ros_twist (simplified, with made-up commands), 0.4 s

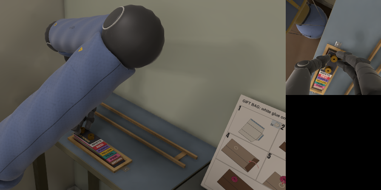R 477 4 54, 1 -1 -100, 81 59 0, 17, tips 0 -20 177, 15 17 177, -15 21 178. Base. Camera 90 -1007 775, 46 74 -48, 86 -51 4

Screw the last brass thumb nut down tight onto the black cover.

twist: {linear: {x: 0.003, y: -0.004, z: 0.003}, angular: {x: -0.02, y: 0.01, z: 1.71}}
gripper: {position: 0.018}
thumb: {thumb_x: 0.000, thumb_y: 0.000, thumb_z: 0.000}
index: {index_x: 0.000, index_y: 0.002, index_z: 0.003}
middle: {middle_x: 0.000, middle_y: 0.000, middle_z: 0.000}
cmd_vel: {linear: {x: 0.000, y: 0.000}, angular: {z: 0.000}}
